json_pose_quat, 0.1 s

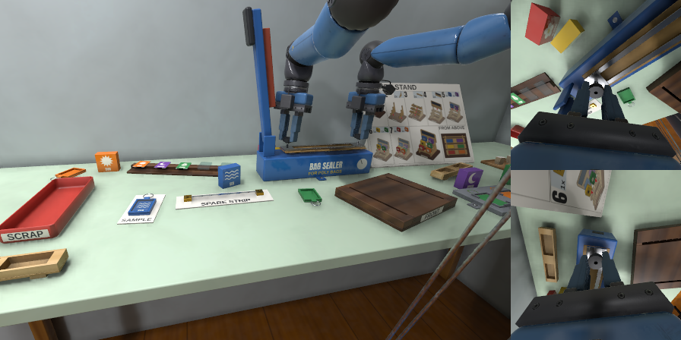R 572 -66 120, 0 0 -100, -94 -33 0, 25. L 572 170 119, -10 12 -99, -77 -64 0, 25. Base. Camera -108 446 299, 90 -24 -37, -25 -97 3
{"right": {"position": [0.572, -0.066, 0.120], "rotation": [0.003, -0.817, 0.577, -0.001], "gripper": 0.025}, "left": {"position": [0.572, 0.170, 0.119], "rotation": [0.033, -0.903, 0.424, 0.070], "gripper": 0.025}, "base": [0.000, 0.000, 0.000]}

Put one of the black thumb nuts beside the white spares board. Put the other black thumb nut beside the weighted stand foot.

{"right": {"position": [0.564, -0.074, 0.132], "rotation": [0.002, -0.764, 0.645, -0.001], "gripper": 0.015}, "left": {"position": [0.556, 0.173, 0.131], "rotation": [0.036, -0.882, 0.465, 0.068], "gripper": 0.015}}
